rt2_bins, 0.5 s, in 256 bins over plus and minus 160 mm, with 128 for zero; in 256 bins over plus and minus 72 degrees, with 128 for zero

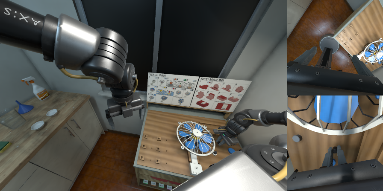R 227 -660 939, 0 0 -100, 96 -26 0, 14. L 382 -62 1302, 0 0 -100, 0 -100 0, 110. Base. Head -22 39. Camera 130 -33 1637, 72 -29 -63, -37 -93 0

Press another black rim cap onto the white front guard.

0 200 140 181 128 128 165 255 128 128 128 128 128 128 0 128 128 128 128 128
